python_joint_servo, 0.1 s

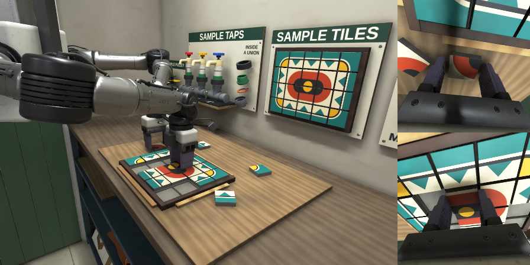R joints 89 39 -102 100 87 -77 26, 531 -186 46, 0 0 -100, 56 -83 0, 47. L joints 92 14 -108 105 87 -72 35, 437 -17 34, 0 -1 -100, -83 -55 0, 60. Torso joints 244. Base. Camera 556 -833 352, 4 95 -32, 100 -3 2
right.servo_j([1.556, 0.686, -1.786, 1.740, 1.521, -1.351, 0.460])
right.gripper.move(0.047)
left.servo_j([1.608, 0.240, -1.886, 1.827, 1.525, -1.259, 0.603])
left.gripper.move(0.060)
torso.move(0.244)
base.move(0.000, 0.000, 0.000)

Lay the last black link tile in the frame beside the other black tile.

right.servo_j([1.555, 0.687, -1.786, 1.741, 1.519, -1.349, 0.462])
right.gripper.move(0.062)
left.servo_j([1.606, 0.239, -1.887, 1.824, 1.524, -1.258, 0.602])
left.gripper.move(0.039)
